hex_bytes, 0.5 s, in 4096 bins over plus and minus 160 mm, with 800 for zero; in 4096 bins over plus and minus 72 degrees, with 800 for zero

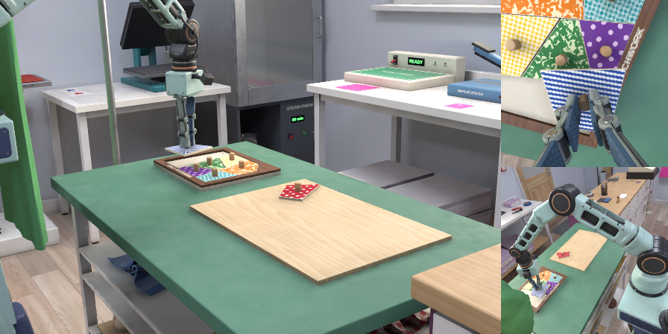R -181 389 1635, -2 100 0, -41 -1 -91, 13. Base. Camera 477, -1 28 96, 100 4 0

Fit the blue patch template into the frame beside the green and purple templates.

6CA6E69728017FD8C9FFF800800800
